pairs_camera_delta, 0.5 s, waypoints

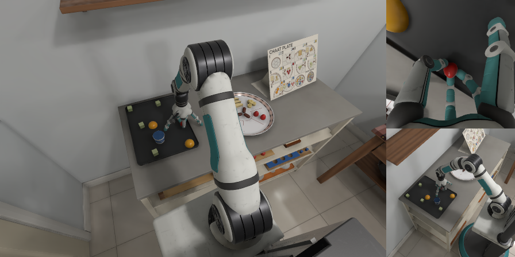R -56 -33 1009, 0 61 79, -18 -78 60, 24, tips 0 -22 147, 99 -32 140, 12 16 147, -11 15 146, -98 -32 141. Base. Camera 1639, 0 -61 -79

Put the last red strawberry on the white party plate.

position x=+1 y=-20 z=-26 rotation rx=+0.1 ry=+0.1 rz=+0.1 grip=-15 thumb thumb_x=+0 thumb_y=+8 thumb_z=-4 index index_x=-6 index_y=+2 index_z=+4 middle middle_x=-4 middle_y=-7 middle_z=-4 ring ring_x=+3 ring_y=-4 ring_z=-2 little little_x=+3 little_y=+1 little_z=+2 | base forward=+0 left=+0 turn_left=+0.0
